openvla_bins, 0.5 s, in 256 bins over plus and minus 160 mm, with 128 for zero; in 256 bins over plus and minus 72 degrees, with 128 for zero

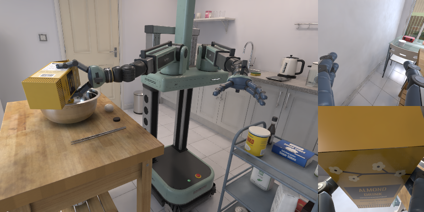R -351 -95 683, -89 18 -41, -5 87 49, 88, tips 0 -52 145, 12 53 146, -12 53 146. L 269 -34 627, -36 52 -77, -93 -17 32, 126, tips 0 75 146, 12 -74 146, -12 -74 147. Camera 386, 5 -93 -36

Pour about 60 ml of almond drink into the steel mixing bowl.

128 128 128 128 128 128 147 128 128 128 128 128 128 128 128 128 128 128 128 128 128 128 255 128 128 128 128 128 128 128 128 128
